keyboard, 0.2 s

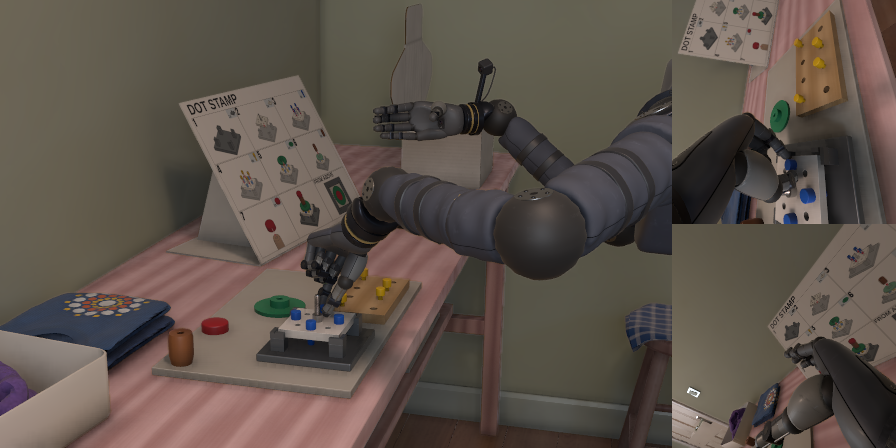R 130 302 1879, -53 -6 -85, -85 3 53, 96, tips 15 -12 123, 21 106 124, 4 106 125, -13 107 122, -28 104 102. L -17 493 1372, -38 92 -8, 26 3 -96, 8, tips 15 -31 124, 16 -63 126, 7 -45 64, -10 -41 57, -22 -41 52. Base. Camera 562, 0 26 96, 100 0 0

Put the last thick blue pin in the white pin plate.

L> d1 r17 w1
